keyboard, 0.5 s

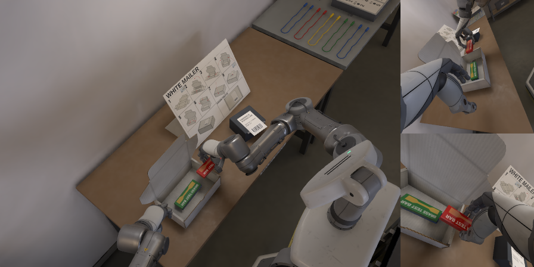R -42 1254 716, 0 100 0, -75 0 66, 37, tips 14 24 134, 26 77 135, 7 77 135, -11 47 60. L -211 1214 447, 2 100 6, -29 6 -95, 62, tips 12 -12 134, 26 -90 136, 7 -90 136, -11 -43 71. Base. Camera 1376, -6 82 56, 100 7 0

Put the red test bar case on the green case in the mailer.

R> a73 f6 s88 q4 x15 L> a1 x1
